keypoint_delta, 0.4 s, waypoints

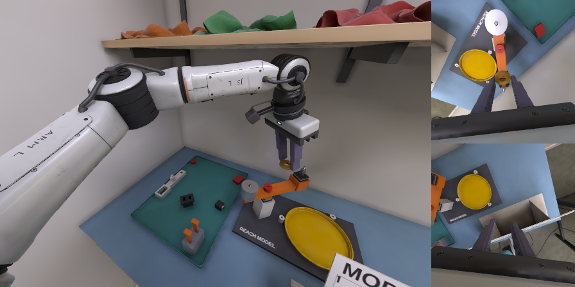R 368 206 65, 0 100 -1, 52 -1 -86, 40. L 221 278 339, 31 94 10, -32 1 95, 39. Base. Camera 530, 0 54 84, 100 0 0

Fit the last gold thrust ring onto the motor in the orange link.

R500500500499500500499500500 L573509511505499479487499556 B500500500
